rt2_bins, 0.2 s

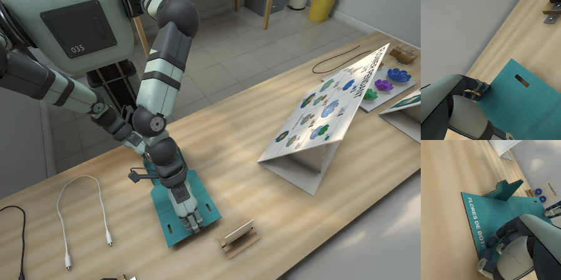R 368 12 0, 1 1 -100, 84 55 2, 0, tips 14 31 90, 15 48 92, 6 36 62, -8 34 56. L 626 41 53, -3 1 -100, -100 1 3, 81, tips 13 10 103, 18 -89 104, 4 -95 104, -11 -90 102. Base. Camera 805 54 608, -52 24 -82, 47 88 -5

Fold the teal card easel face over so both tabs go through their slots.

0 128 128 128 128 128 128 243 128 128 128 128 128 128 128 128 128 128 128 128 120 128 151 128 128 128 19 128 128 128 128 128 128 128 129 128 128 128 128 128 128 128
